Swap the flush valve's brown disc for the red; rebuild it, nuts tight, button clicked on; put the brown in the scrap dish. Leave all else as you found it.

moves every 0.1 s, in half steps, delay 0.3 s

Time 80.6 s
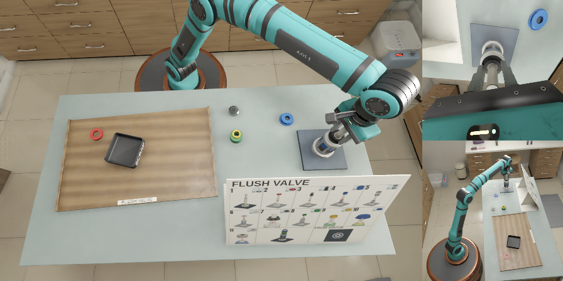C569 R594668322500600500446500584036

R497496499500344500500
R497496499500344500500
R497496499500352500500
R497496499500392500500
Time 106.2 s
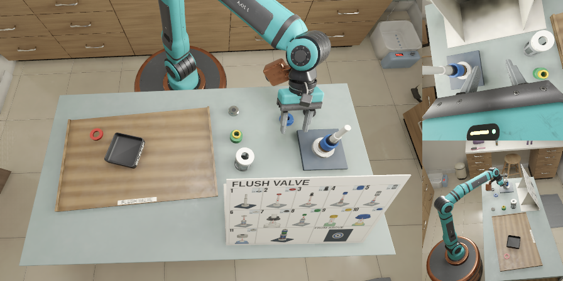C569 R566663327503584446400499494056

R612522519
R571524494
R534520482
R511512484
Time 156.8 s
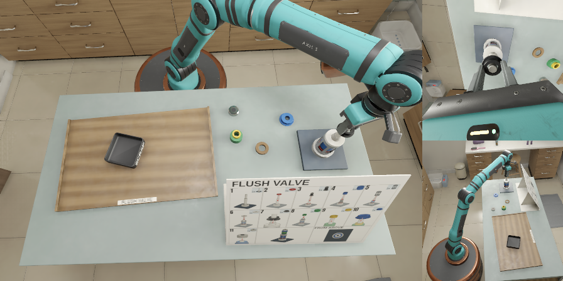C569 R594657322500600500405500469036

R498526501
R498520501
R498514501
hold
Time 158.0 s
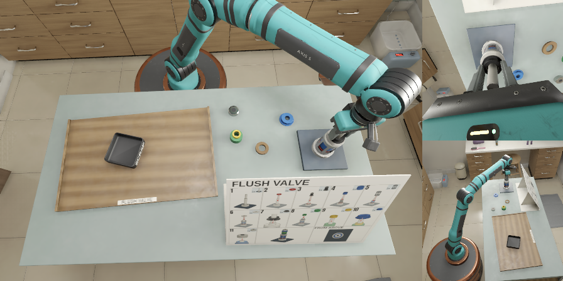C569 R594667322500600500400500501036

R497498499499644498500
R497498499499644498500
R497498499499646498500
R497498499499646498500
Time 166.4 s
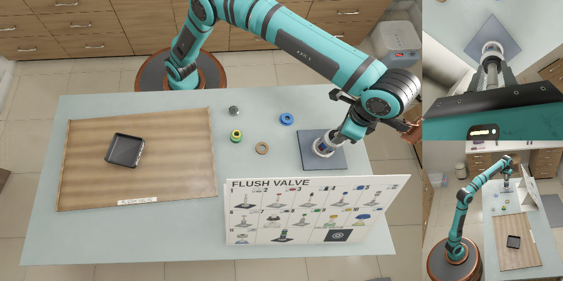C569 R594668322500600500565500576036

hold
hold
R497498499500454500518
R497498499500406500500
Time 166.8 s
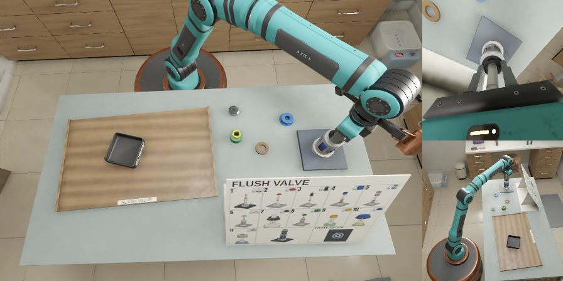C569 R594668322500600500573500568036

R497498499500366500500
R498496501499352498500
R498496504500346500500
R498496501502346499500
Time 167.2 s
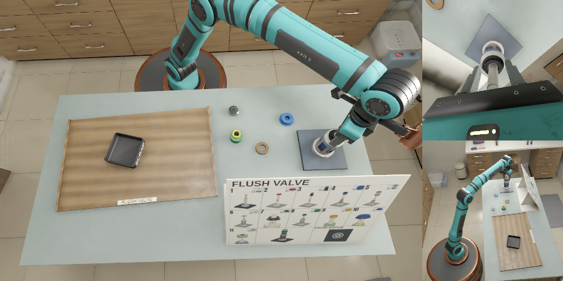C569 R594668322499600500545500589054

R498498501502344499500
R498498501502346499500
R498498501500346500500
R497496502500346500500
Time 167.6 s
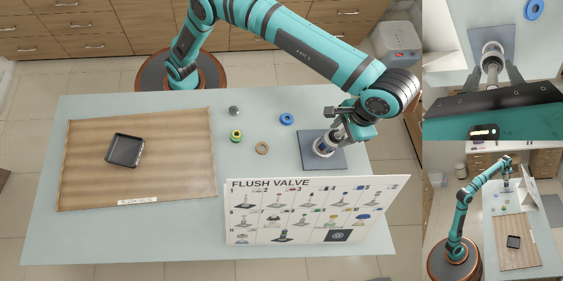C569 R594668322500600500465501594054

R498496501501344502500
R498496501501344502500
R498498501501344502500
R498498501500352500500
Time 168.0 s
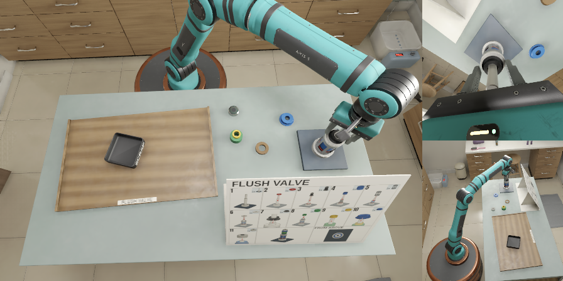C569 R593668322501600500407501538054

R498498501498392501500
R498498501498444501472
R498498501498520501500
R498498501500582500500
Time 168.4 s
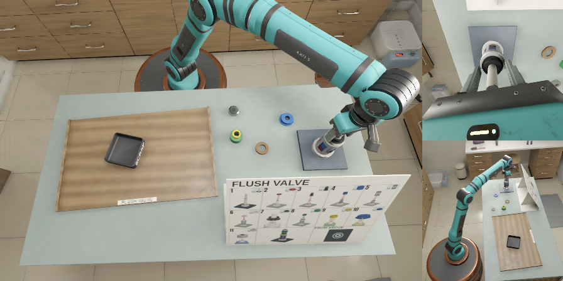C569 R594668322501600500408501461054

R497498502500626500500
R497498502500646500500
R497498502500654500500
R498498501500656500500
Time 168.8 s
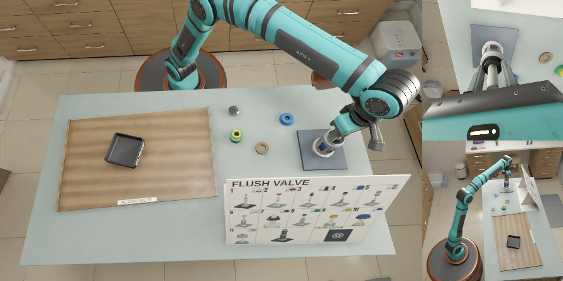C569 R594668322500600500401500484037

R498498501500656500500
R498498501500654500500
R498498501500654500500
R498498501500654500500
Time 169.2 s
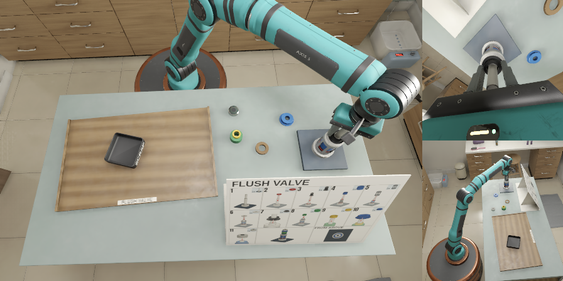C569 R594668322500600500421500562037

R498498501499656498500
R498498501499656498500
R497498499499656498500
R497498499499648498500
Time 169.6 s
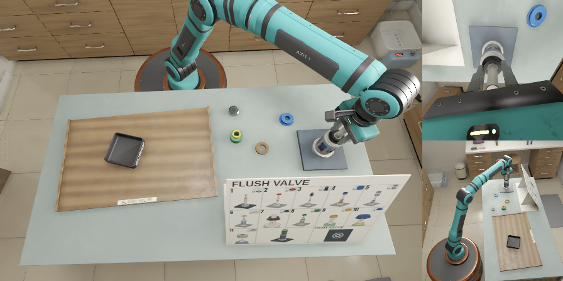C569 R594668322500600500492500600037

R497498499499608498500
R497498499499564498500
hold
hold
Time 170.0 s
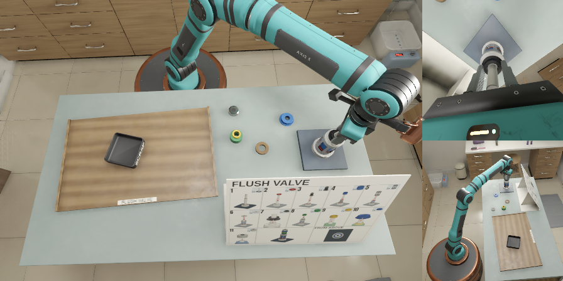C569 R594668322500600500565500576037

hold
hold
R497498499500454500517
R497498499500406500500
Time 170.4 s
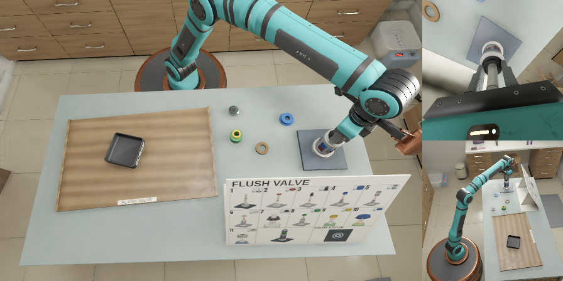C569 R594668322500600500573500568037

R497498499500366500500
R498496501500352500500
R499496503500346500500
R498496501500346500500
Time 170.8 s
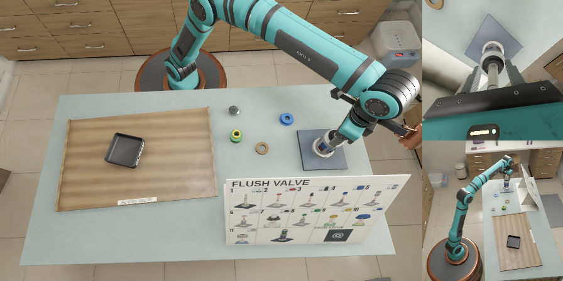C569 R593668322500600500545500589054

R498496501500344500500
R497496502502346499500
R497498502502346499500
R498498501501346502500
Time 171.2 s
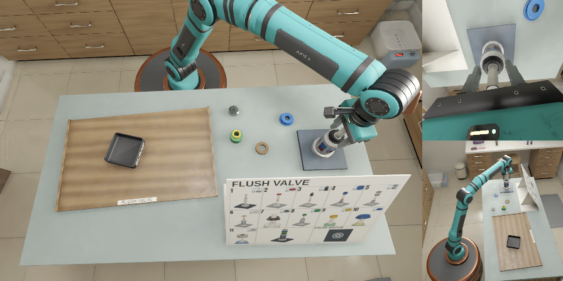C569 R594668322500600499465501594054

R498498501501344502500
R498496501501344502500
R498498501501344502500
R498498501500352500500
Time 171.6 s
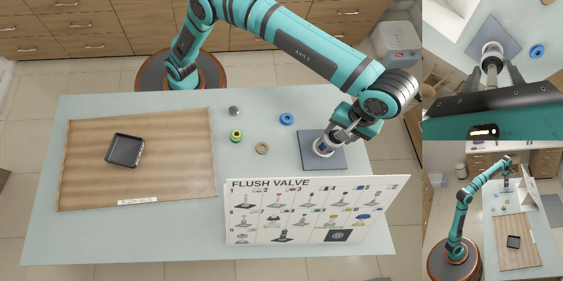C569 R593668322500600500407501538054

R498498501500392500500
R498498501500444500472
R498496501498520501500
R498498501498582501500
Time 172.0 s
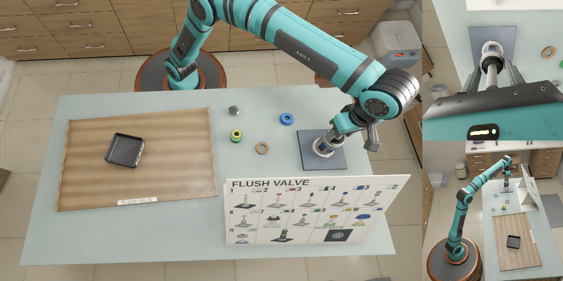C569 R594668322501600500408501461054

R497498502500626500500
R497498502500646500500
R497498502500654500500
R497498502500656500500
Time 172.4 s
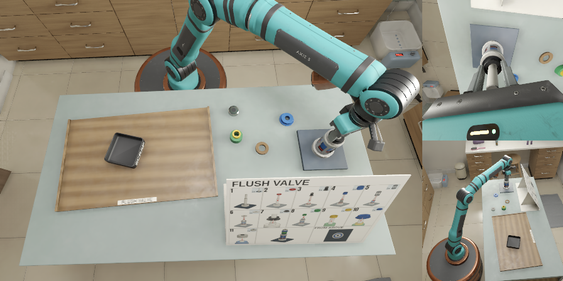C569 R594668322500600500401500484036

R497498502500656500500
R498498501500656500500
R498498501500656500500
R498498501499656498500
